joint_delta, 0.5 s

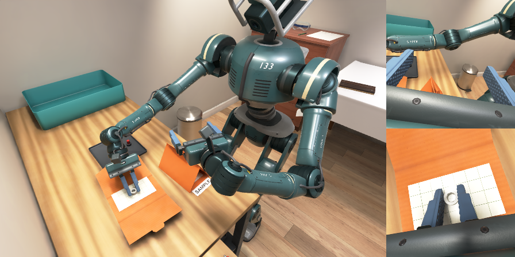R joints 57 14 -40 47 -104 76 -67, 625 -86 19, 11 63 -77, 98 -17 0, 21. L joints 47 22 -26 85 -57 88 -62, 451 36 266, -35 -93 -7, -94 35 -3, 110. Torso joints 378. Base. Camera 791 403 658, -54 -58 -61, -72 69 -1

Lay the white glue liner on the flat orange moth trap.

R506485489496490495515497 L501500500500500500501500
